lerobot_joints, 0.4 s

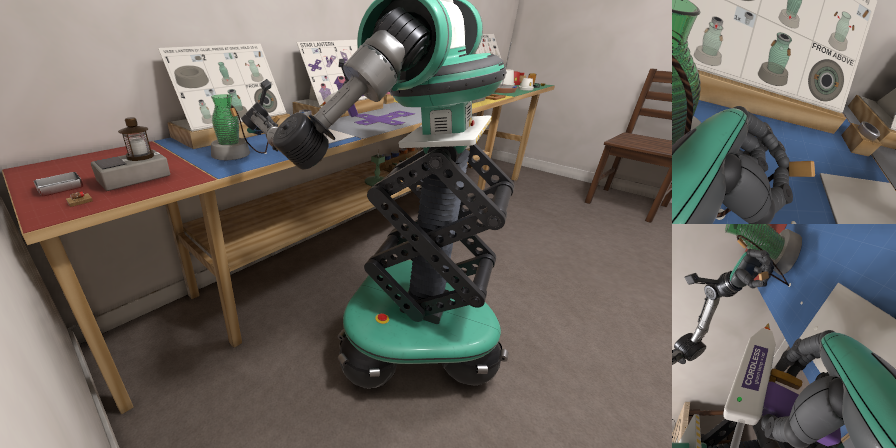R joints 31 45 -12 76 119 -103 20, 425 -246 889, -71 70 -4, 64 62 -45, 49, tips 15 15 124, 24 79 126, 7 79 126, -10 41 62, -21 39 56. L joints 44 37 -47 91 87 -29 27, 579 11 842, -8 -88 -47, -99 12 -5, 0, tips 13 -39 108, 19 -50 109, 7 -45 63, -10 -43 56, -22 -42 51. Torso joints 204. Base. Camera -222 1031 1151, 42 -77 -49, -88 -47 0
{"right_j1.pos": 31.5, "right_j2.pos": 44.7, "right_j3.pos": -11.7, "right_j4.pos": 76.0, "right_j5.pos": 118.5, "right_j6.pos": -103.5, "right_j7.pos": 20.1, "right_grip.pos": 51, "right_thumb_x.pos": 14.8, "right_thumb_y.pos": 15.5, "right_thumb_z.pos": 124.4, "right_index_x.pos": 23.6, "right_index_y.pos": 78.9, "right_index_z.pos": 125.8, "right_middle_x.pos": 6.6, "right_middle_y.pos": 79.5, "right_middle_z.pos": 125.9, "right_ring_x.pos": -9.5, "right_ring_y.pos": 40.9, "right_ring_z.pos": 61.9, "right_little_x.pos": -20.9, "right_little_y.pos": 39.4, "right_little_z.pos": 56.4, "left_j1.pos": 44.0, "left_j2.pos": 36.9, "left_j3.pos": -47.0, "left_j4.pos": 91.2, "left_j5.pos": 87.4, "left_j6.pos": -28.6, "left_j7.pos": 27.4, "left_grip.pos": 0, "left_thumb_x.pos": 12.9, "left_thumb_y.pos": -38.8, "left_thumb_z.pos": 107.7, "left_index_x.pos": 19.2, "left_index_y.pos": -50.1, "left_index_z.pos": 109.1, "left_middle_x.pos": 6.5, "left_middle_y.pos": -44.9, "left_middle_z.pos": 62.7, "left_ring_x.pos": -10.1, "left_ring_y.pos": -43.2, "left_ring_z.pos": 55.9, "left_little_x.pos": -22.4, "left_little_y.pos": -42.3, "left_little_z.pos": 50.9, "t1.pos": 203.9, "forward.pos": 0.0, "left.pos": 0.0, "turn_left.pos": 0.0}

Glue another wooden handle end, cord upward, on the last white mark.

{"right_j1.pos": 31.5, "right_j2.pos": 44.7, "right_j3.pos": -11.8, "right_j4.pos": 75.8, "right_j5.pos": 118.5, "right_j6.pos": -103.5, "right_j7.pos": 20.0, "right_grip.pos": 35, "right_thumb_x.pos": 15.5, "right_thumb_y.pos": 21.0, "right_thumb_z.pos": 123.9, "right_index_x.pos": 23.3, "right_index_y.pos": 75.5, "right_index_z.pos": 125.5, "right_middle_x.pos": 6.7, "right_middle_y.pos": 75.8, "right_middle_z.pos": 125.3, "right_ring_x.pos": -9.6, "right_ring_y.pos": 40.8, "right_ring_z.pos": 61.0, "right_little_x.pos": -20.5, "right_little_y.pos": 39.5, "right_little_z.pos": 56.6, "left_j1.pos": 45.3, "left_j2.pos": 37.1, "left_j3.pos": -48.7, "left_j4.pos": 90.4, "left_j5.pos": 87.9, "left_j6.pos": -28.6, "left_j7.pos": 26.3, "left_grip.pos": 0, "left_thumb_x.pos": 21.9, "left_thumb_y.pos": -64.9, "left_thumb_z.pos": 87.7, "left_index_x.pos": 25.2, "left_index_y.pos": -27.1, "left_index_z.pos": 87.1, "left_middle_x.pos": 6.5, "left_middle_y.pos": -44.8, "left_middle_z.pos": 62.8, "left_ring_x.pos": -10.2, "left_ring_y.pos": -43.3, "left_ring_z.pos": 55.9, "left_little_x.pos": -22.0, "left_little_y.pos": -42.3, "left_little_z.pos": 50.9, "t1.pos": 204.4, "forward.pos": 0.0, "left.pos": -0.1, "turn_left.pos": 0.0}
